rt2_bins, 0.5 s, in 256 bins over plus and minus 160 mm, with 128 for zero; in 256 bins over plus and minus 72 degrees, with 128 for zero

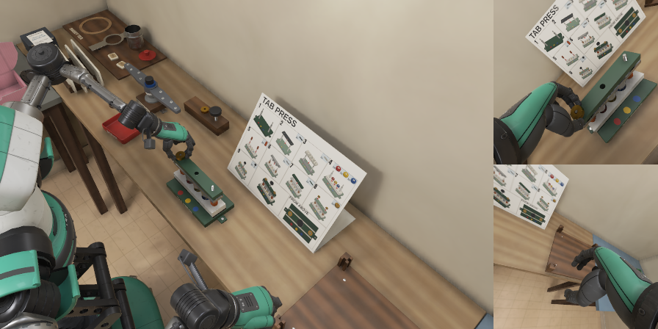R 439 -410 258, 0 0 -100, 100 -1 0, 50, tips 15 14 124, 24 79 126, 7 79 126, -10 40 66, -21 39 59. L 467 169 139, 0 -1 -100, -100 3 0, 25, tips 14 -28 124, 24 -67 125, 6 -68 125, -10 -41 66, -21 -39 59. Base. Camera 313 -658 1064, 27 58 -77, 91 -42 0

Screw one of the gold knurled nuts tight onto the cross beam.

0 128 128 128 128 128 128 122 128 128 128 128 128 128 128 128 128 128 128 128 128 128 128 129 128 128 127 127 165 235 129 120 126 127 134 127 128 134 126 128 128 124 129 127 124 128 128 128
